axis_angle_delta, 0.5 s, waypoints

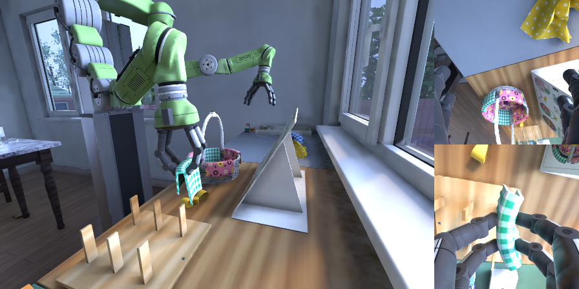R 578 -288 172, 7 2 -100, 93 35 8, 14, tips 19 -15 145, 18 15 145, -18 15 146, -18 -15 146. L 504 417 281, -5 -26 -97, 98 -18 0, 126, tips 18 74 147, 18 -74 147, -18 -74 147, -18 74 147. Base. Camera 871 -619 328, -51 83 -24, 86 51 -4

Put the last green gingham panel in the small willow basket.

right position: -1.0 7.2 1.2; rotation: 0.00 0.02 1.00 34.9; gripper: 0.0; thumb: 0.0 2.9 -1.6; index: 0.0 -4.1 -2.7; middle: 0.0 -4.3 -2.8; ring: 0.0 4.3 -3.0
left position: 0.0 0.0 0.0
base: 0.0 0.0 0.0
